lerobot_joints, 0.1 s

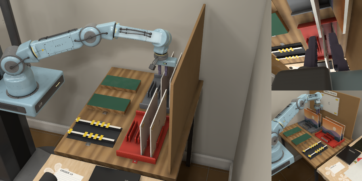R joints -23 69 -17 33 -13 95 -105, 739 230 241, 0 1 -100, 100 1 0, 20. Torso joints 581. Base. Camera 1089 -1131 1181, -27 75 -60, 95 31 -4
{"j1.pos": -23.0, "j2.pos": 68.8, "j3.pos": -16.7, "j4.pos": 32.8, "j5.pos": -12.6, "j6.pos": 94.9, "j7.pos": -105.2, "grip.pos": 28, "t1.pos": 581.3, "forward.pos": 0.0, "left.pos": 0.0, "turn_left.pos": 0.0}

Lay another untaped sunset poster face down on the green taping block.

{"j1.pos": -23.1, "j2.pos": 68.9, "j3.pos": -16.7, "j4.pos": 32.8, "j5.pos": -12.7, "j6.pos": 95.0, "j7.pos": -105.2, "grip.pos": 28, "t1.pos": 581.3, "forward.pos": 0.0, "left.pos": 41.4, "turn_left.pos": 0.1}
